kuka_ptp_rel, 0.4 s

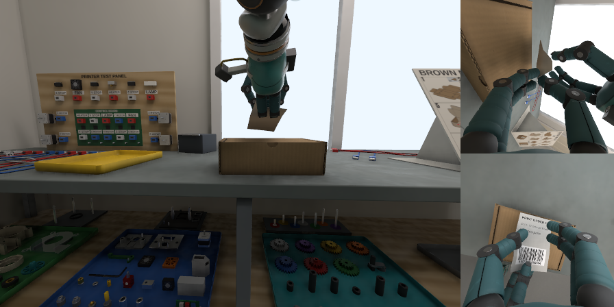R joints 140 48 -86 74 -84 85 -52, 651 -67 958, 31 0 -95, 30 -95 10, 29, tips 0 -24 145, 12 23 147, -12 23 147. L joints 152 39 -106 117 45 -73 -60, 578 -65 945, 87 -18 -46, 46 0 89, 0, tips 0 8 145, 12 -4 147, -12 -8 147. Torso joints 315. Base. Head 2 8. Camera 179 3 896, 99 3 -14, 3 -100 0

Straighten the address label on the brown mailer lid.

R: PTP_REL {A1 -3.79, A2 1.00, A3 -1.08, A4 5.43, A5 -2.93, A6 -4.01, A7 3.98}
R: GRIP(29.6)
L: PTP_REL {A1 -2.36, A2 -1.57, A3 -0.96, A4 1.85, A5 -3.25, A6 -2.32, A7 3.47}
